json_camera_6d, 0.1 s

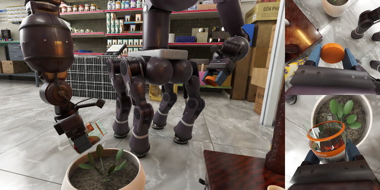R -192 147 529, 32 88 36, 44 20 -88, 71. L 305 -62 719, -55 82 -15, -45 -14 88, 60. Camera 536, 2 -98 -20
{"right": {"position": [-0.192, 0.147, 0.529], "rotation": [0.842, -0.433, 0.322, 0.437, 0.198, -0.877], "gripper": 0.071}, "left": {"position": [0.305, -0.062, 0.719], "rotation": [-0.704, -0.549, -0.451, -0.453, -0.142, 0.880], "gripper": 0.060}}

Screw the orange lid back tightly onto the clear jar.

{"right": {"position": [-0.191, 0.146, 0.530], "rotation": [0.838, -0.448, 0.312, 0.433, 0.198, -0.879], "gripper": 0.054}, "left": {"position": [0.305, -0.062, 0.719], "rotation": [-0.704, -0.549, -0.451, -0.453, -0.141, 0.880], "gripper": 0.045}}
